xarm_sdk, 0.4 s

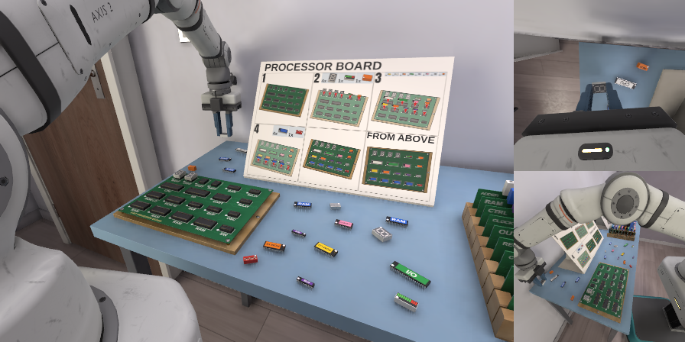R 784 57 60, 0 1 -100, -10 -100 -1, 24. Base. Camera -12 -221 324, 88 20 -44, 19 -98 -6
arm.set_servo_cartesian([783.8, 56.8, 60.0, -179.4, -0.2, -5.5])
arm.set_gripper_position(186)
base.move(0.0, 0.0, 0.0)

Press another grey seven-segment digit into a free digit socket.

arm.set_servo_cartesian([673.6, 46.4, 64.3, -179.5, -0.4, 29.6])
arm.set_gripper_position(1)
